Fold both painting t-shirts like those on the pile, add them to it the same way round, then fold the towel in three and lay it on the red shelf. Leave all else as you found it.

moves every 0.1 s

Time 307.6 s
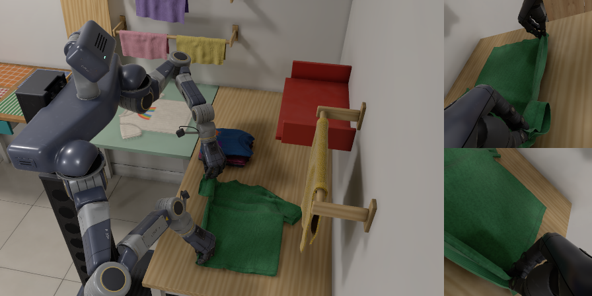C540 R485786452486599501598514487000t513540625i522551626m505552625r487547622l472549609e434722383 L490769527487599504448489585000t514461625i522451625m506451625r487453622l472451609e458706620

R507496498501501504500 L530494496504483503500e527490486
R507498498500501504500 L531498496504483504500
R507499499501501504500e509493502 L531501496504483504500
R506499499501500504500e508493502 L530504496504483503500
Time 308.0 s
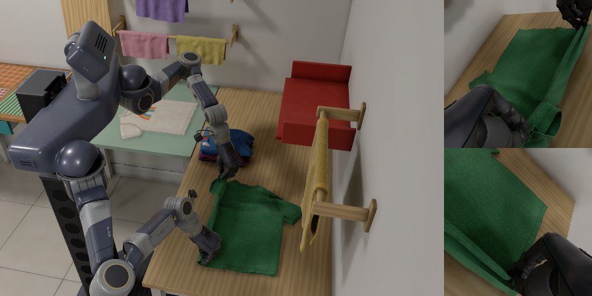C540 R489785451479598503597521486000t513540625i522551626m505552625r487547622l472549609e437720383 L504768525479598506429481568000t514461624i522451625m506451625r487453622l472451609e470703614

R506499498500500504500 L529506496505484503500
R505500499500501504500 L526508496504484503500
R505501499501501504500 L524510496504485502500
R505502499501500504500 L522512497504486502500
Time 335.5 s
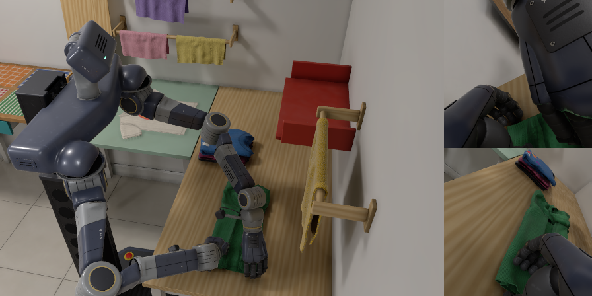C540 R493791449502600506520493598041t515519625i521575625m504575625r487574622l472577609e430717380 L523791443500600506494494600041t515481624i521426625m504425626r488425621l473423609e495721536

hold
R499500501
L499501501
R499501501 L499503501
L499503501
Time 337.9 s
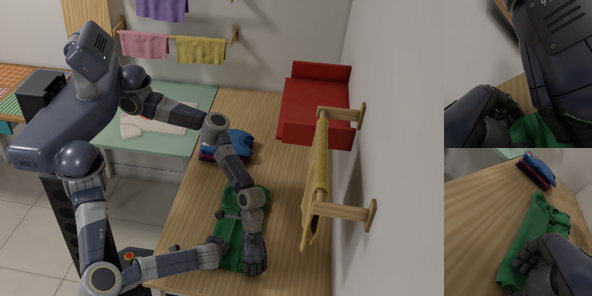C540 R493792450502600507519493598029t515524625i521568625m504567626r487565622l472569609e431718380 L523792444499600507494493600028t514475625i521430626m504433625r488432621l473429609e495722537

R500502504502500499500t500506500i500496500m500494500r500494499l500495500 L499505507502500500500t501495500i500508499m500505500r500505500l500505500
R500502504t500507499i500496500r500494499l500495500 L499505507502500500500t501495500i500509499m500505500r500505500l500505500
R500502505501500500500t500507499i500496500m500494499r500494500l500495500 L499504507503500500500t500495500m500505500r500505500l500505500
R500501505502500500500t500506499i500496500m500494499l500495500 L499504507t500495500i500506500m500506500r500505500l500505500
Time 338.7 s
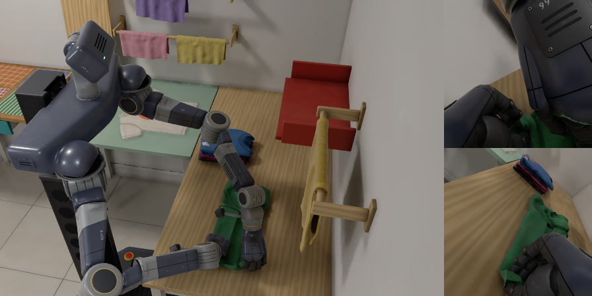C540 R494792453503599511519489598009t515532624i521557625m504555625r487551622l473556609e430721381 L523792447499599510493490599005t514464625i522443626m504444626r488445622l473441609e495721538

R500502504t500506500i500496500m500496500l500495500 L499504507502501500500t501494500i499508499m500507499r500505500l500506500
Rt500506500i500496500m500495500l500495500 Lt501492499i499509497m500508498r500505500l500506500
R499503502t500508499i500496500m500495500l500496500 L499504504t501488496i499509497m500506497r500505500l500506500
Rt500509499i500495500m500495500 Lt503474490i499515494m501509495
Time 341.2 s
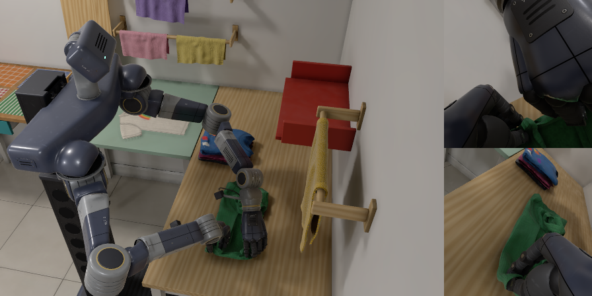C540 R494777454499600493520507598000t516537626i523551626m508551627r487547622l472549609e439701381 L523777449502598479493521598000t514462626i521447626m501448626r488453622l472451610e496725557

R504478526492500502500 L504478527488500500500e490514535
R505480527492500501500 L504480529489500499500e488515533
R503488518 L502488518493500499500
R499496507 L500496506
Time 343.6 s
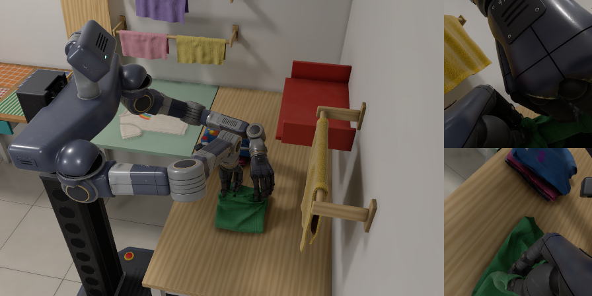C540 R505767505491590457518544588000t515537626i522552626m507551627r487547622l472549609e480684433 L534768500504584446494554584000t514461625i521446627m501448627r488453622l472451610e471745592

R503513525498500500500e508513532 L504513525
R503514523498500500500 L503514523
R503514521 L503514521
R502513519499500500500 L503513519
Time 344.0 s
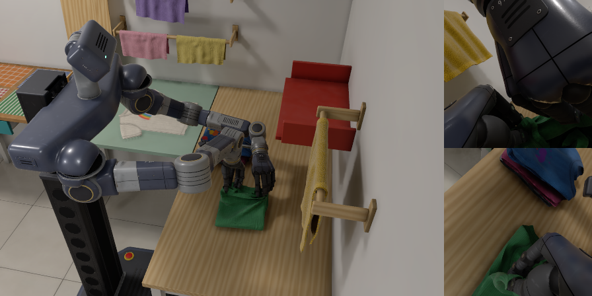C540 R506774515491589455518546587000t515537626i522552626m507551627r487547622l472549609e482689446 L536774511504584446494554584000t514461625i521446627m501448627r488453622l472451610e467746594

R502513517 L502512516
R502513515 L501512515501500500500e500498502
R502512514 L502512514
R501512513 L502512513501500500500
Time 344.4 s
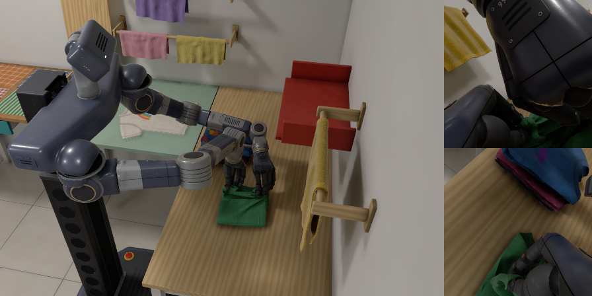C540 R508779522490588454518547587000t515537626i522552626m507551627r487547622l472549609e483695454 L537780518503585447494553584000t514461625i521446627m501448627r488453622l472451610e466747595

R501512512 L501512512501500500500
R501511511e498508514 L501511511501500500500
R500506506 L500507506501500500500
R499501501
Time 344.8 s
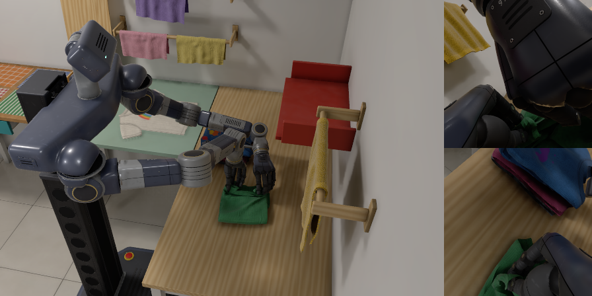C540 R509783527491588454518547587000t515537626i522552626m507551627r487547622l472549609e482698460 L538784521503585448494553585000t514461625i521446627m501448627r488453622l472451610e466748594

hold
hold
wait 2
L499499499
R499499498 L499498498
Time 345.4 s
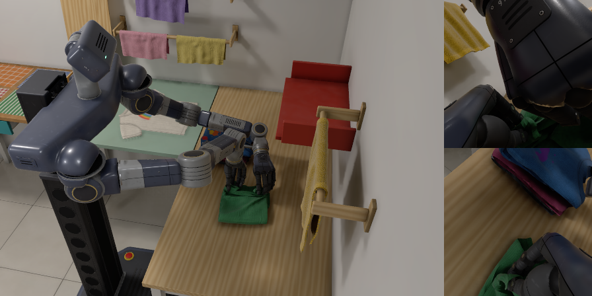C540 R509783526491588454518547587000t515537626i522552626m507551627r487547622l472549609e482698460 L538784521503585448494552585000t514461625i521446627m501448627r488453622l472451610e466747594

hold
hold
hold
Rt504534483i498483492m498489493r500502500l500502500 Lt505466484i498521491m504511495r499499500l499498500
Rt502517493i499497498m497500497r499510501l499507501 Lt503484493i499505498m503501497r499491501l497491501
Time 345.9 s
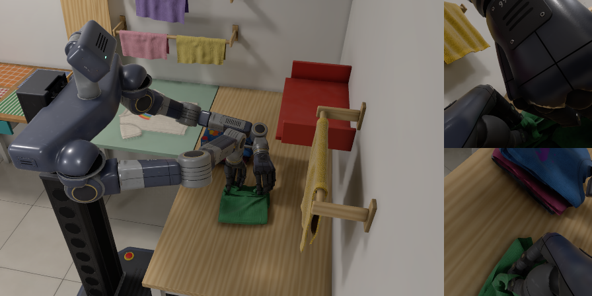C540 R509783526491589454518547587000t515537626i521552626m508551627r487548622l472550609e483698459 L538784521503585448494552585000t514461625i521446627m502447627r488452622l472451610e466747594

R499499500501499500500t500495498i500512499m496514498r500515500l499518501 L499500500501500500500t501507499i500491499m501489500r499482500l499482501
Rt500486499i500516499m498514499r500516500l500520500 Lt500515499i500486499m500487499r500481500l501483500
R499500500501500499500t500483500i500515499m498514499r501510499l501514499 L499499500501500500500t500518499i500484499m501487498r501486500l502487499
R499500501501500499500t500489500m499509500r500509500 L499499501t500512500i500491499m501491499r501493500
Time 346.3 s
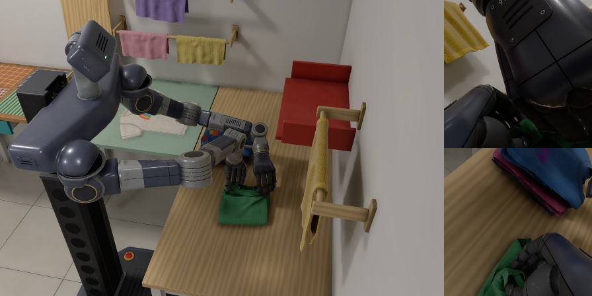C540 R509783526491589455517545587024t515527624i521567625m505565625r487565622l472570610e483698459 L538784521503586449494551586024t515473624i521433626m504434626r487432622l472432610e466747594

R499500501t500497500i500503500m499504500r500505500l501502499 L499499502501500500500t500503500i500498499m500496499l500496499
R498500502501500500500 L499500502i500501500
R499500502502500500500l500501500 L499500502502501499500l500499500
R500500502502500500500i500499500 L499500502
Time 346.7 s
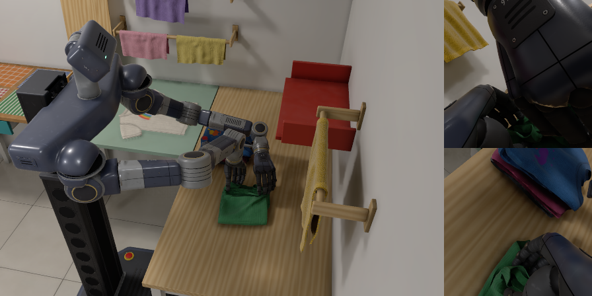C540 R509784528492590457517544588031t515524624i521570625m504570625r487570622l473572609e483699459 L538784523503587450495550587031t515476624i521430625m504431625r488430622l472428609e466747595

R500500503503500499500 L499499503503500500500m500500501
R499500505503500499500 L500499505503499501500
R499500506503500499500 L500499507503500500500
R500500508504500499500 L500500508504500500500
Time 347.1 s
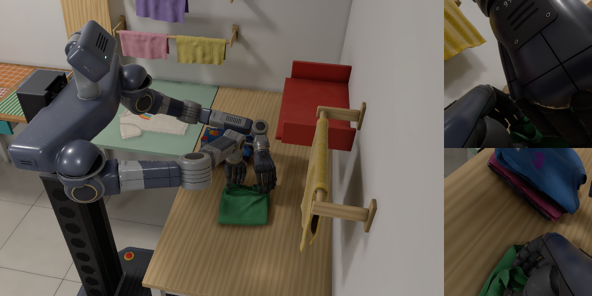C540 R509784530493592461518540590030t515524624i521569625m504569625r487570622l472572609e483700459 L538784525503589454494546588031t515476624i521431626m504430626r488430622l472428609e466745596

R500500509504500500500 L500500508504500500500
R500500509503500500500 L500499508503500500500
R500499510503500499500 L500499510503500500500e505491505
R501498512504500499500t500503500r500495500l500495500 L501499512504500500500e504490505
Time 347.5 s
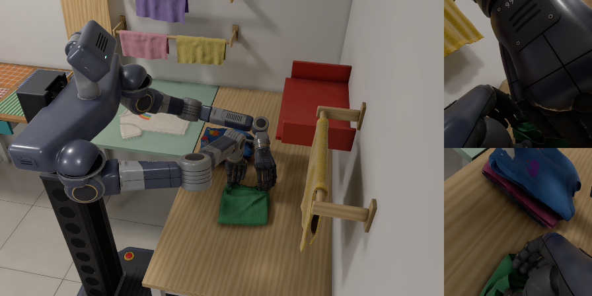C540 R510784535493594465518535592030t515524624i521569625m504569625r487570622l472572609e482702460 L539784530503591459494541591031t515476624i521431626m504430626r488430622l472428609e467743598

R501498513504500499500t500507499i500497500m500499500 L501497513504500500500
R500498512503500499500t500500501i500500501m500500501r500501500l500501500 L500497512503500501500
R499497508503500499500t500498500i500501500 L500496509503500501500
R498495504504500499500 L499495506504501500500
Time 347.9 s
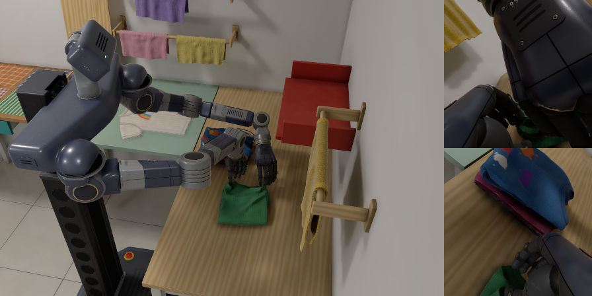C540 R511784540494595470519530593028t515526624i521569626m504569626r487568622l472571609e482703463 L540783535502593463494537593031t515476624i521431626m504430626r488430622l472428609e467740600

R497490501504501499500t500498500e501492493 L498490503504501500500
R496484500504502499500m500500499 L497484502504501500500
R494480500505502499500 L496481502505501500500
R493479498505502499500 L496481501505501500500
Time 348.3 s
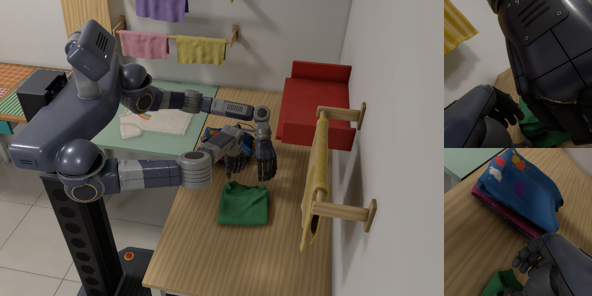C540 R509778541495597477521524595030t515524624i521569625m504569625r487569622l472572609e483699458 L539778537501595470495530595031t515476624i521431626m504430626r488430622l472428609e468736602

R492480493505505499500 L496484498504501500500
R489482487505507498500 L495487494504501500500
R485483474505508498500e498474467 L492489489505501500500e505489504
R481483462505509498500e494470458 L491490484505501500500
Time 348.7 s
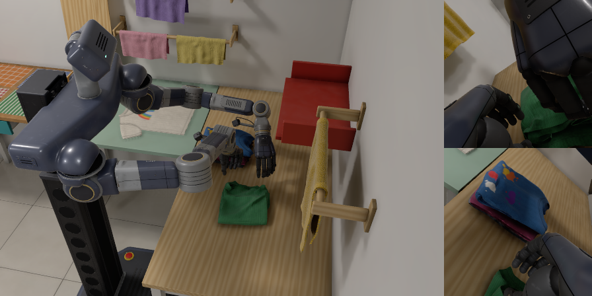C540 R505770536496599485530516594031t515524624i521569625m504569625r487570622l472572609e482689447 L537772535501597476497524597031t515476624i521431626m504430626r488430622l472428609e469732604

R479484453505510499500e489470452 L491492481505501500500
R478485450505510499500e484471453 L490493479505502500500
R480488452504509499500e480473456 L490496479504502500500
R482491458504508499500e480483460 L492498481504501500500
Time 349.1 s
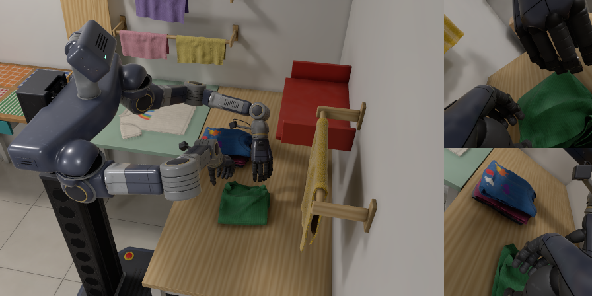C540 R496763515497600493545508589031t515524624i521569625m504569625r487570622l472572609e475675426 L533770527500599484499516599031t515476624i521431626m504430626r488430622l472428609e472728604

R489495476502505499500e488495474 L495499489
R496498492 L498499496501500500500
L499500500
R499500501
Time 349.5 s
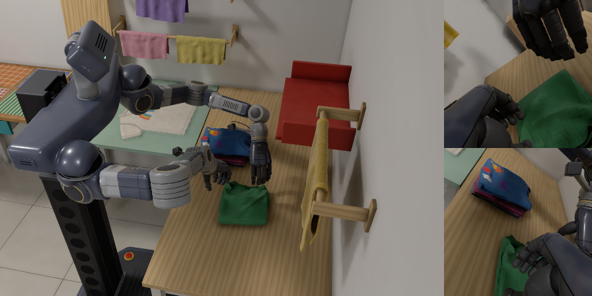C540 R494762509498600495549505587031t515524624i521569625m504569625r487570622l472572609e472674419 L532770524500599486499514599031t515476624i521431626m504430626r488430622l472428609e474727603

hold
hold
hold
L498499499
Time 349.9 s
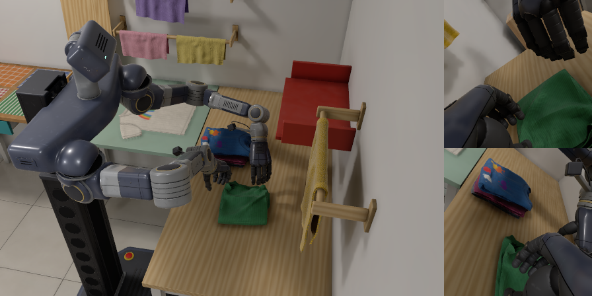C540 R494762509498600495548506587031t515524624i521569625m504569625r487570622l472572609e472674419 L532770524500599486499514599031t515476624i521431626m504430626r488430622l472428609e474727603

hold
L499499499
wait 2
R496498491501502500500 L497499495501501500500t500508501i500492500m500492500r500492500l500492500
R493496483502504499500e491502481 L496499491502501500500
